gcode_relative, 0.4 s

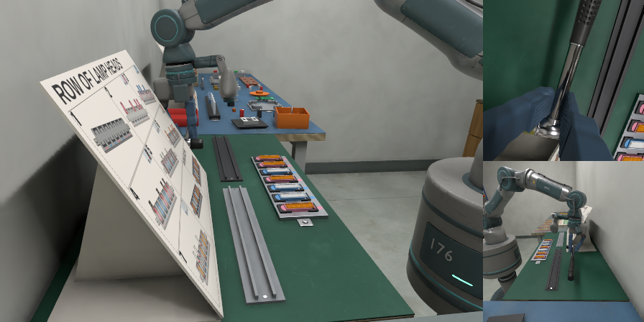R 567 -417 59, -11 4 -99, -93 36 11, 13. Base. Camera 783 357 310, -39 -85 -35, -91 40 2

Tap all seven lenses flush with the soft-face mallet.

G91 G1 X-46.5 Y15.5 Z39.4 A2.4 B8.8 C-13.9 S0.0
